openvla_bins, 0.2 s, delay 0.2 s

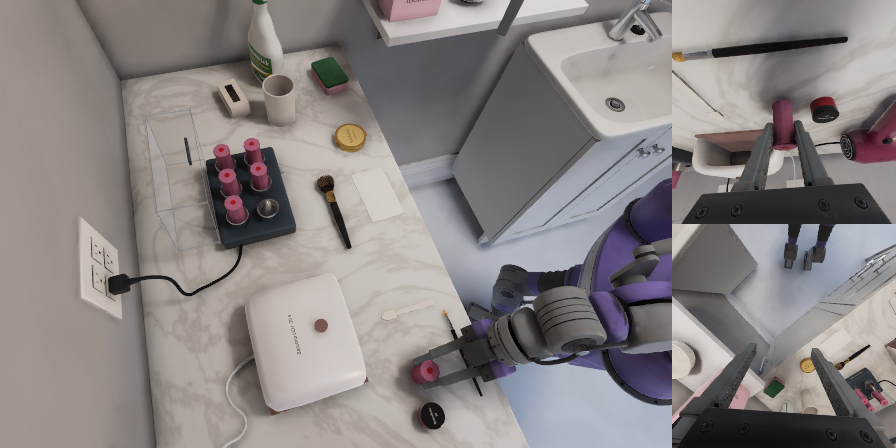R 299 -361 659, -6 46 89, -46 78 -44, 80. L 151 248 647, -66 50 56, 30 86 -42, 29. Camera 724, 6 -46 -89

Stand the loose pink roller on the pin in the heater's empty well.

128 128 128 128 128 128 255 129 114 103 128 128 128 78
